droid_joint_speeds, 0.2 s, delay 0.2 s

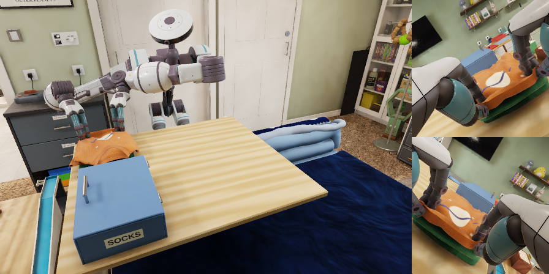R joints 0 64 54 129 77 -53 8, 590 -493 931, 39 12 -91, 89 18 41, 0, tips 19 45 152, 32 64 155, 6 68 154. L joints 136 -9 -94 110 40 -104 112, 577 -350 932, 39 -9 -92, -92 6 -40, 3, tips 24 -46 153, 28 -69 155, 6 -70 153. Torso joints 268. Base. Camera 1668 -309 1407, -84 28 -46, 33 94 -2

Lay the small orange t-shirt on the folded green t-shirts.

[-0.01, 0.18, 0.04, -0.08, 0.12, -0.23, 0.08, 0.60, -0.001, 0.006, 0.000, -0.003, 0.007, -0.002, 0.001, 0.019, 0.001, -0.07, 0.05, 0.15, -0.05, 0.18, 0.05, -0.09, 0.60, 0.000, -0.006, 0.000, -0.002, 0.000, -0.002, 0.000, -0.001, 0.001, 0.000, 0.000, 0.000, 0.00]
